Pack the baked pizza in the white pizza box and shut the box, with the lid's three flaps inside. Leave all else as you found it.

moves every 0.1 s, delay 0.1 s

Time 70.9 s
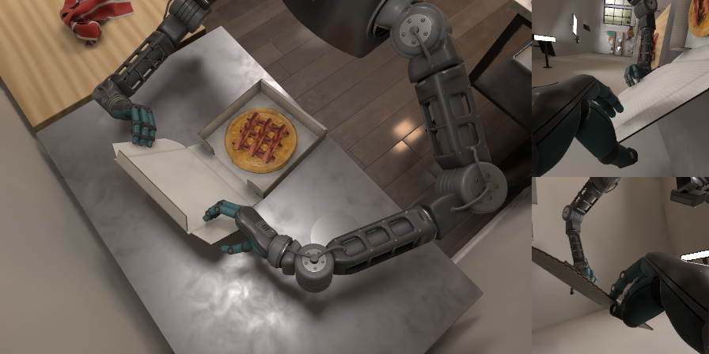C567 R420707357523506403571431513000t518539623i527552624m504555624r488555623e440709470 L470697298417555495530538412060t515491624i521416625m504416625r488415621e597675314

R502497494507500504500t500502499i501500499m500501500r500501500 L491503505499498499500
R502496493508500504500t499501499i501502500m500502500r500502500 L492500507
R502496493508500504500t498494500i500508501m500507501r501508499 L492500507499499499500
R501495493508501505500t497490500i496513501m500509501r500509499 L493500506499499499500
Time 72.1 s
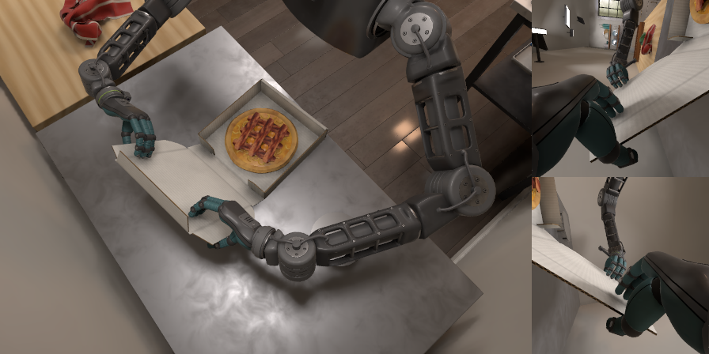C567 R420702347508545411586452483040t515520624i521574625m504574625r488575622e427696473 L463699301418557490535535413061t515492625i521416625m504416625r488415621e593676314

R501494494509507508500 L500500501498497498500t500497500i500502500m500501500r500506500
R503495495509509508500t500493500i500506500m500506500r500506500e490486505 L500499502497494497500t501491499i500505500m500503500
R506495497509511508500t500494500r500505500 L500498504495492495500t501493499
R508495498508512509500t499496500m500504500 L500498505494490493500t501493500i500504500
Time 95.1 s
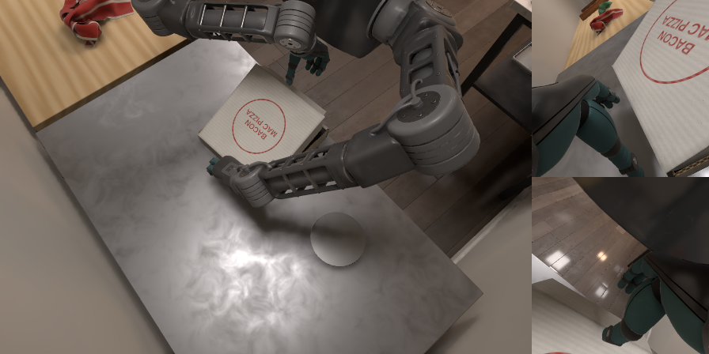C567 R518695401485598484568522570065t515507624i521587625m504587626r487588622e434664425 L476728339500600500571500430096t515512623i521394624m504394625r487393622e555617314

R502508502 L509511509
R502504501 L509505508
L506502506
L504501504
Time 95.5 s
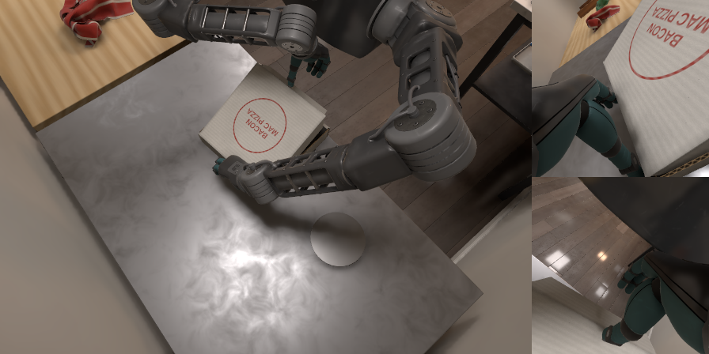C567 R519698401485598485568521570065t515507624i521587625m504587626r487588622e434666425 L479732343500600500572500431096t515512623i520394624m504394625r487393622e555620313

hold
R500500500
Li502501500
R500501500
R498504498
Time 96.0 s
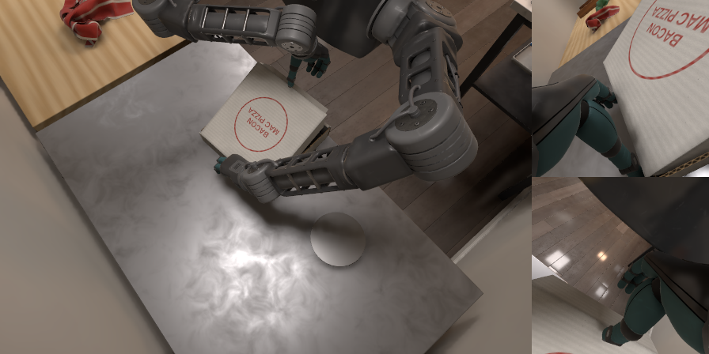C567 R519698401485598485568521570065t515507624i521587625m504587626r487588622e434666425 L480732343500600500572500431096t515512623i520394624m504394625r487393622e555619313

R495507495501500499500
R491512491502500498500
R488515488502500498500
R488515488 Li502499500
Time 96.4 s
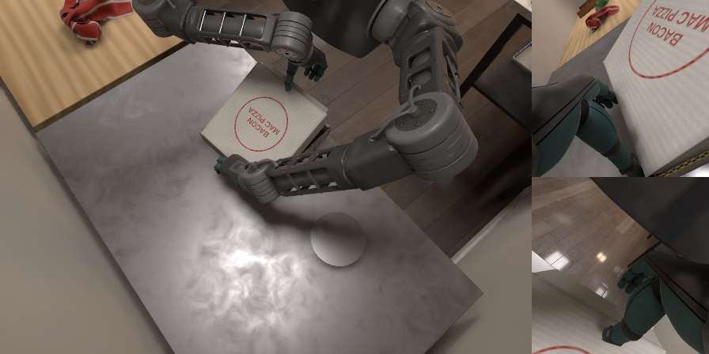C567 R516701399487598486568519570065t515507624i521587625m504587626r487588622e433668427 L480732343500600500572500431096t515512623i521395624m504394625r487393622e555619313

R488514488
R489513489e499507505
R491511490
R491511490501500499500 Li501501500
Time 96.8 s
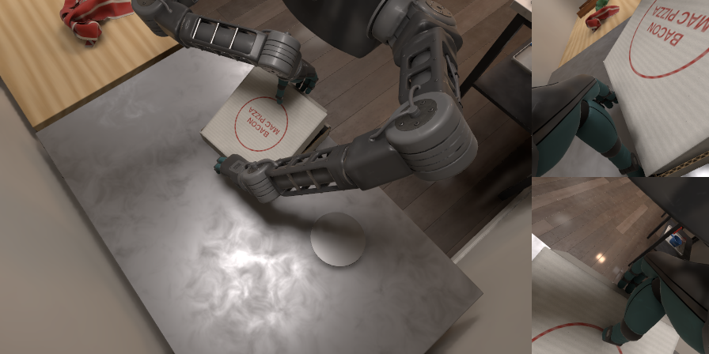C567 R511707394488598487568518571066t515507624i521587625m504587626r487588622e431670429 L480732343500600500572500431096t515512623i522394624m504394625r487393622e555619313

R491512490i500499500 Li501502500
R494514493499500501500 Li501503500
R497515497497500502500i500498500 Li500503501
R501517501496500504500i500497500 Li500503501
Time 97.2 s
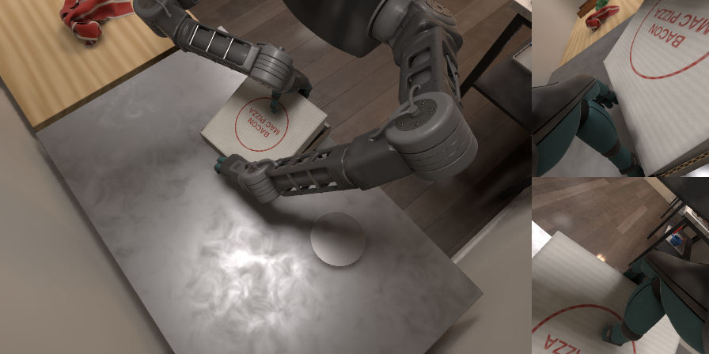C567 R508712391488599488568517571067t515507624i521589625m504588626r487588622e431672431 L480732343500600500572500431096t515512623i521397624m504394625r487393622e555619313

R503517503496501505500m500497499 Li500504502
R504516504r500498500 Li501506502
R504514504501500499500t500498500i500499501m500499500r500501500
R504512505505500495500i500500501 Li501504501
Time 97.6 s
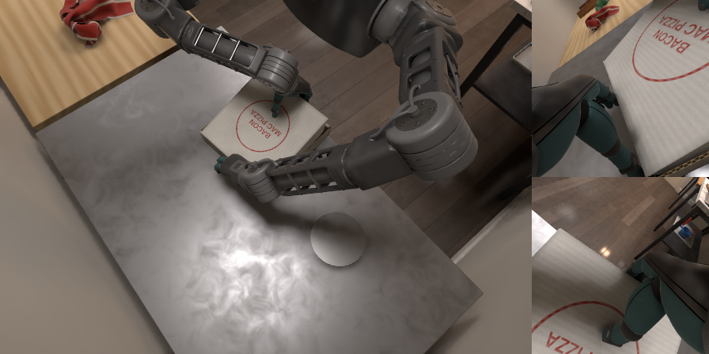C567 R509719392483597483568524570068t515505624i521588625m504588625r487588622e432674431 L480732343500600500572500431096t515512623i521400626m504394625r487393622e555619313

R505509506508500492500t500499500m499500500
R507507507508500492500t501501500i500499500m500499499r501500499
R509506508507500493500t501504501i500501500
R509507509506500493500t501511501i500498500m500498500r500499500 Li499493498
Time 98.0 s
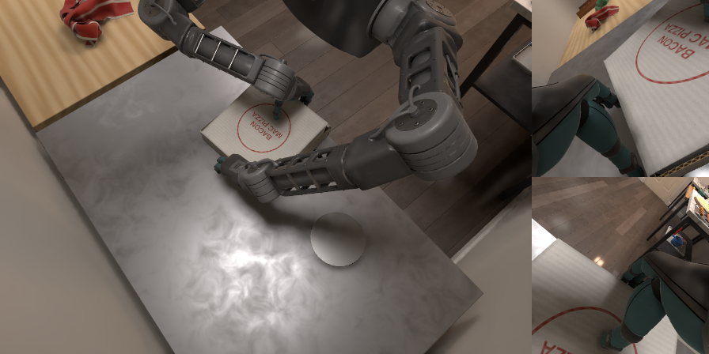C567 R512723395492599492569512572075t514500624i521590626m504590625r487590622e432678433 L480732343500600500572500430096t515512623i522404627m504394625r487393622e555619313

R508509508506500494500t500504501i500500499m500501501r500500501 Li499491498
R505508506505500495500t500502500 Li500492498
R503506503504500497500i500501500 Li500496499
R502504502
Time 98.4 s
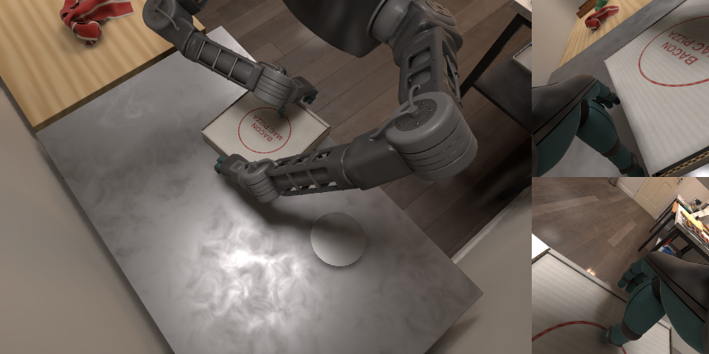C567 R515726398500600500569500572070t515504625i521589625m504589626r488590622e434683435 L480732343500600500572500430096t515512623i521396625m504394625r487393622e555619313

R501503501501500499500
Rt500504500
R500502501
Rt499498501i500507500m500507500r500507500 L500500500
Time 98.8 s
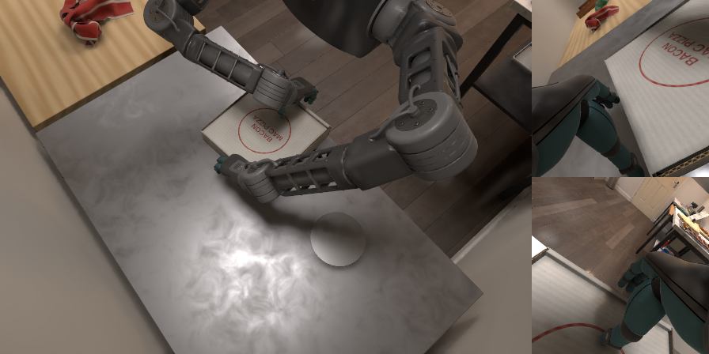C567 R515727398501600501570498572073t515502624i521589626m504589626r488589622e434683435 L480732343500600500572500430096t515512623i521394624m504394625r487393622e555619313

R501498501t500487499i500514499m500517499r500515500 L499497499
R500493501t500485498 L497493497
R500484500t500488498i500508499m500509500r500510499 L494485494
R499474499t500496499i500504499m500503500 L492476492
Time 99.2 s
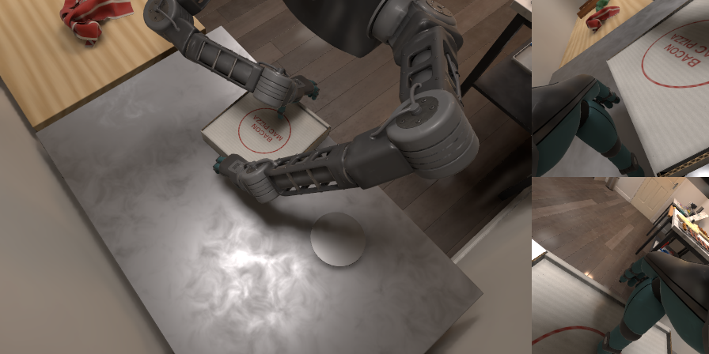C567 R516725399502600502569498572096t515489623i521603625m504605625r488604622e434683435 L479730342500600500572500430096t515512623i521394624m504394625r487393622e555618313

R500465500 L493468493e511484504
R500460500 L495461494e517486503
R501458500 L496458495e519485504
R500460500 L497460496e517486504
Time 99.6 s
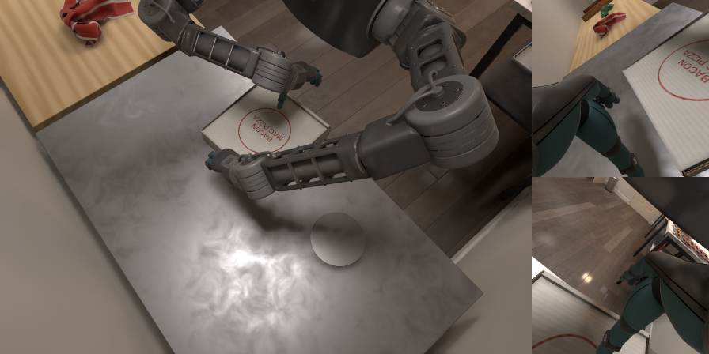C567 R516709399502600502570498572096t515487623i521603625m504607625r488607621e433678432 L476715339500600500572500430096t515512623i521394624m504394625r487393622e560612315

R499470500 L498470497e514492502
R500481500 L498480499e508496501
R501491501 L499491500
L500497500
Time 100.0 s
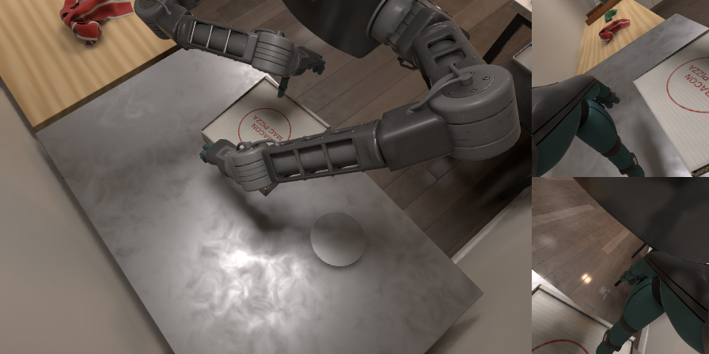C567 R516697399502600502570498572096t515487623i521603625m504607625r488607621e432672429 L475704339500600500572500430096t515512623i521394624m504394625r487393622e565608316

R500500500
hold
hold
hold
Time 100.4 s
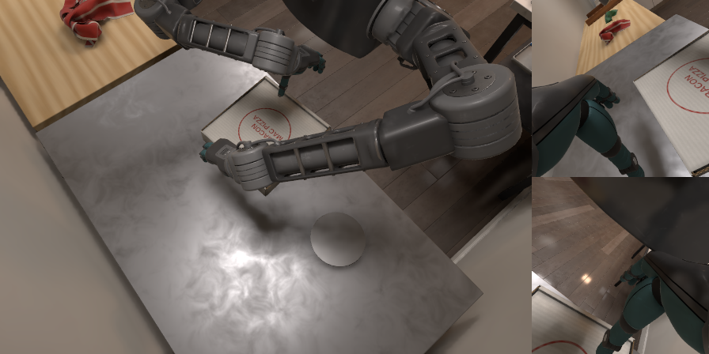C567 R516697399502600502570498572096t515487623i521603625m504607625r488607621e432672429 L475703338500600500572500430096t515512623i521394624m504394625r487393622e566608316

hold
hold
hold
hold
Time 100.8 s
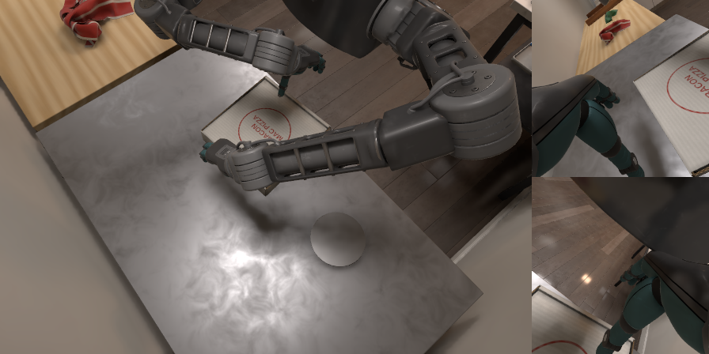C567 R516697399502600502570498572096t515487623i521603625m504607625r488607621e432672429 L475703338500600500572500430096t515512623i521394624m504394625r487393622e566608316

done
